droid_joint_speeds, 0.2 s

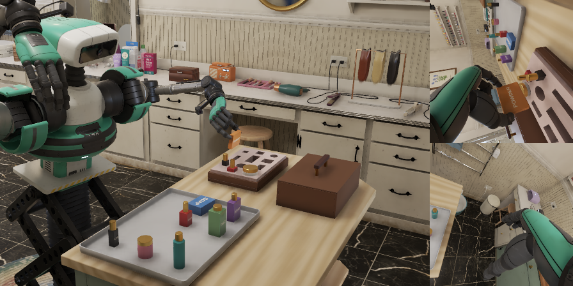R joints 134 62 -71 90 -98 111 -145, 464 -355 429, 0 0 -100, 98 -21 0, 96, tips 15 -12 123, 21 106 124, 4 106 125, -13 107 122, -28 104 102. L joints 119 131 -99 133 120 -52 -104, 379 394 154, 78 13 -62, -18 98 -2, 38, tips 15 -11 124, 15 -82 125, 6 -45 63, -10 -43 56, -22 -42 51. Torso joints 210. Base. Camera 1370 -953 691, -59 74 -32, 78 63 1

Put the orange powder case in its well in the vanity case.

[0.00, 0.00, 0.00, -0.01, 0.00, 0.00, -0.01, 0.00, 0.000, 0.000, 0.000, 0.000, 0.000, 0.000, 0.000, 0.000, 0.000, 0.000, 0.000, 0.000, 0.000, 0.000, 0.000, 0.34, 0.66, -0.49, -0.19, 0.17, -0.15, -1.12, 0.76, 0.000, 0.000, 0.000, 0.000, 0.000, 0.000, 0.000, 0.000, 0.000, 0.000, 0.000, 0.000, 0.000, 0.000, 0.000, -0.001, 0.000, 0.000, 0.00]
